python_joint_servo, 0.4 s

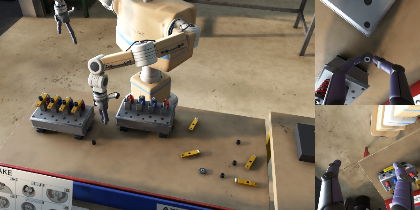R joints 143 43 -116 119 -83 37 69, 324 -307 299, 0 0 -100, 0 100 0, 126, tips 0 -74 146, 0 74 147. L joints 102 6 -118 70 -67 19 46, 466 148 98, 1 0 -100, 34 94 0, 24, tips 0 20 145, 0 -21 146. Torso joints 505. Base. Camera 1024 1033 1142, -53 -50 -68, -70 72 1
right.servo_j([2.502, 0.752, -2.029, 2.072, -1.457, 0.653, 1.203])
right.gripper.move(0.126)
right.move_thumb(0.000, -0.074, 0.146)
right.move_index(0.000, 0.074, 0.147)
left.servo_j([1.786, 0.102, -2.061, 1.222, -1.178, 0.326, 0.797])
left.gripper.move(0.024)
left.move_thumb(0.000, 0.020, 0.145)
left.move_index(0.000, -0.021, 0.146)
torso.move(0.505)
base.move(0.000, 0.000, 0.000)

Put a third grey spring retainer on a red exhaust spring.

right.servo_j([2.501, 0.752, -2.030, 2.072, -1.456, 0.651, 1.204])
left.servo_j([1.986, 0.230, -1.959, 1.640, -1.250, 0.356, 1.176])
left.gripper.move(0.010)
left.move_thumb(0.000, 0.006, 0.140)
left.move_index(0.000, -0.001, 0.138)
